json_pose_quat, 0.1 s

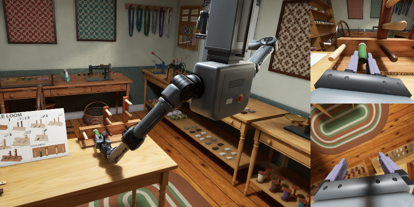R 383 -508 430, 14 5 -99, 91 -41 10, 94. L 624 393 70, 98 -20 0, -20 -97 -17, 26. Base. Camera -722 1050 836, 72 -61 -33, -63 -78 6
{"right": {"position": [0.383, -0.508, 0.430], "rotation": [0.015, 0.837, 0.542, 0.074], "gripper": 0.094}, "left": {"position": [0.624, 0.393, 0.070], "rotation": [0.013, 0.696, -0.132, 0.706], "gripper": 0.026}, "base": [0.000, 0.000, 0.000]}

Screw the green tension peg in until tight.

{"left": {"rotation": [-0.153, 0.645, -0.296, 0.688], "gripper": 0.036}}
